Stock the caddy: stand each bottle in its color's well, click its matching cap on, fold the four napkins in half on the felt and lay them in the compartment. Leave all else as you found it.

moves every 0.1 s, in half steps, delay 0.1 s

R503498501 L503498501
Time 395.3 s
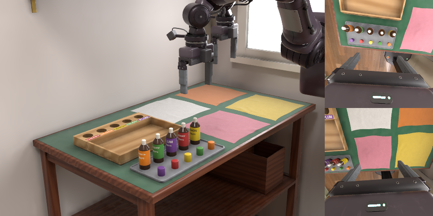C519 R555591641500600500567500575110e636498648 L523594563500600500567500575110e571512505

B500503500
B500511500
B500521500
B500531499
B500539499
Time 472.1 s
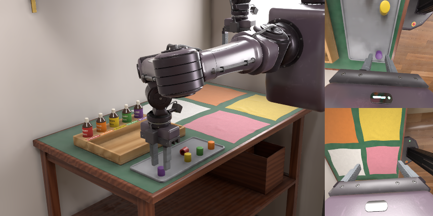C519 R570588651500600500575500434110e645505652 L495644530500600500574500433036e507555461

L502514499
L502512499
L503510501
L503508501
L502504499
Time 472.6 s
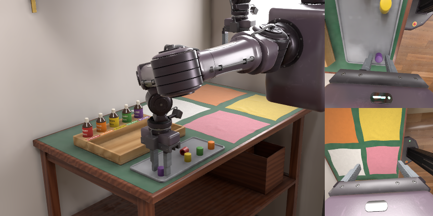C519 R570588651500600500575500434110e645505652 L495648530500600500574500433036e506555462

hold
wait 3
L503498501500500500489
hold
hold
hold
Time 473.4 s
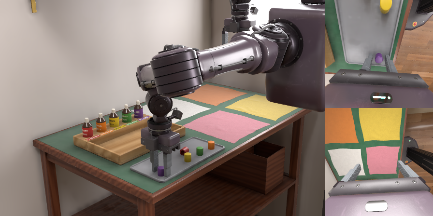C519 R570588651500600500575500434110e645505652 L495648530500600500574500433025e506555462

hold
hold
L502500499500500500493
hold
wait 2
L502498499500500500490
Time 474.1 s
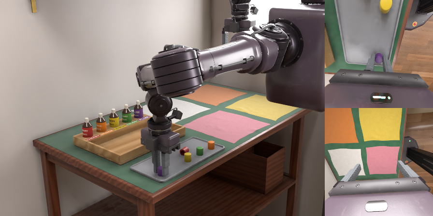C519 R570588651500600500575500434110e645505652 L495648530501600500574500433022e506555462

L502498499500500500490
L503498501501500502490
L503498501
hold
hold
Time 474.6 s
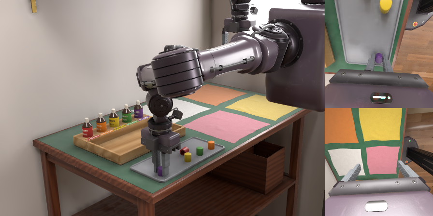C519 R570588651500600500575500434110e645505652 L495648530500600500574500433021e506555461

L502480499
L502462499
L502462503
L502468506
L502470506
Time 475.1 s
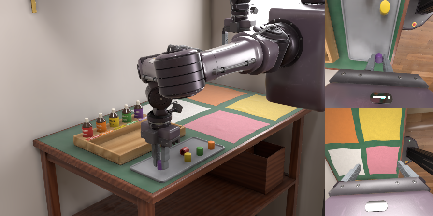C519 R570587651500600500575500434110e645505652 L495641531500600501574501433021e507555461

L502472506
L499472510
Re496502500 L498472534e469468537
L493470564
L488472581
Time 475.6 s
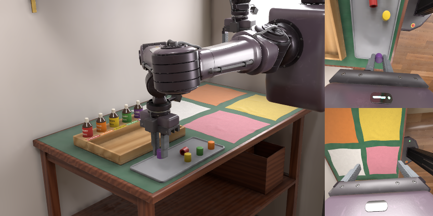C519 R570587651500600500575500434110e645505652 L494634536500600500574500433021e501548468

L493480585
L493482585e464450592
L494480584
L492480584
L492482584
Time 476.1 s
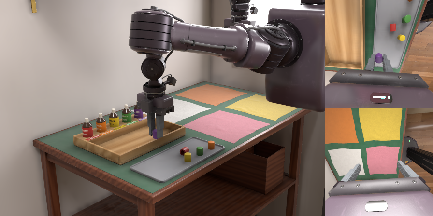C519 R570588652500600500575500434110e645505652 L491628560500600500574500433021e492536493

L492482584
L492482584
L492482584
L492480584e505482587
L491480582
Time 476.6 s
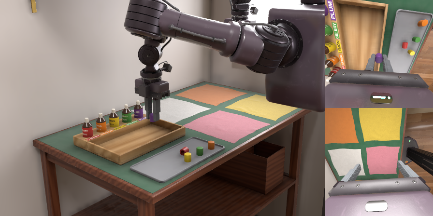C519 R570588652500600500575500434110e645505652 L489623584500600500574500433021e491531516

L491480582
L491482582
L489482583
L486486582
L482488580
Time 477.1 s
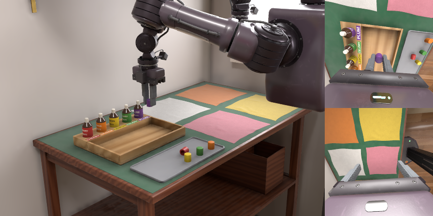C519 R570588652500600500575500434110e645505652 L485619608500600500574500433021e496530539

L476494577
L467498575
L467504564
L469506548
L474508531e551536565
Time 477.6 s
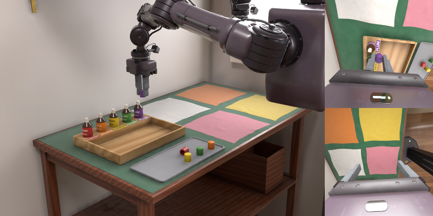C519 R570588652500600500575500434110e645505652 L477619629501600500574499433021e509537563

L483508518e542530547
L492504505e524524527
L498500497e510516512
Le506506506
hold
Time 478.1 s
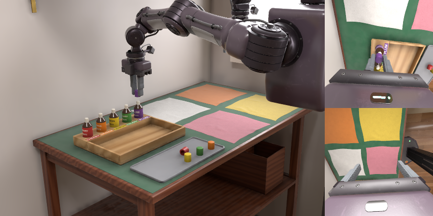C519 R570588652500600500575500434110e645505652 L474620633500600500574500433021e514541568

hold
hold
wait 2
L501500490
L502500489
hold
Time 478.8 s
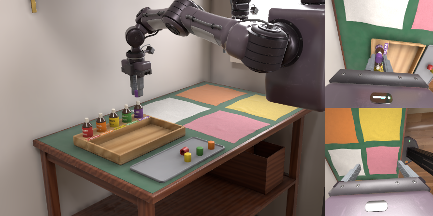C519 R570588652500600500575500434110e645505652 L474620633500600500574500433021e513540567

L505498492
L503498493
hold
hold
L503502493
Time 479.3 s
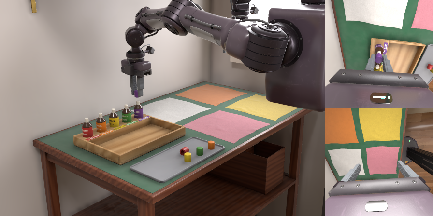C519 R570588652500600500575500434110e645505652 L474620632500600500574500433021e513540567

L503504493
L503506493
L503506493
L503508493
L503508493
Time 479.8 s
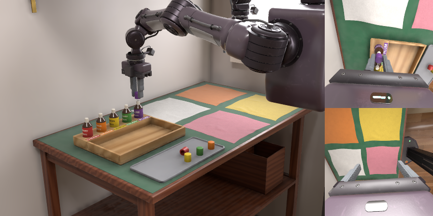C519 R570588652500600500575500434110e645505652 L474622632500600500574500433021e512540567

L503508493
L503508493
L503508493
L501506494
L502506496
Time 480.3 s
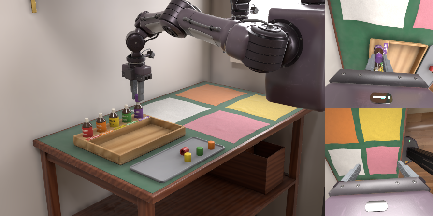C519 R570588652500600500575500434110e645505652 L474624632500600500574500433021e511541566

L504508495
L503510493
L501508494
L501508494
L503508493
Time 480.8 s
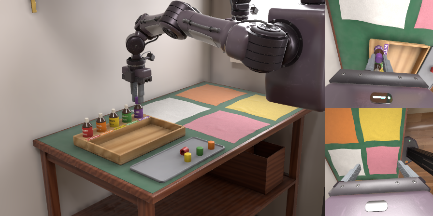C519 R570588652500600500575500434110e645505652 L474627632500600500574500433021e511543566

L503508493
L503508493
L503512493
L501500494500500500500
hold
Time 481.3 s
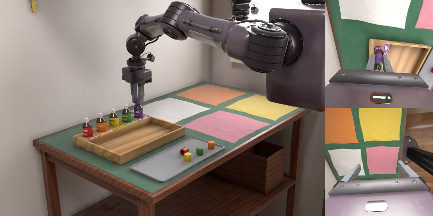C519 R570588652500600500575500434110e645505652 L474627632500600500574501433021e511543566

L501498494
hold
hold
hold
hold
L503500493
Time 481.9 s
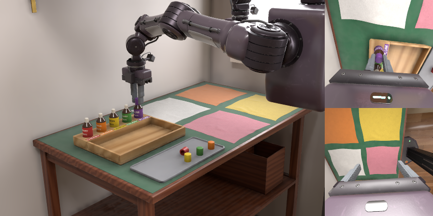C519 R570588652500600500575500434110e645505652 L474627632500600500574500433021e511543566

L503502493
L503504493
L503506493499500498500
L504508495
L504510495
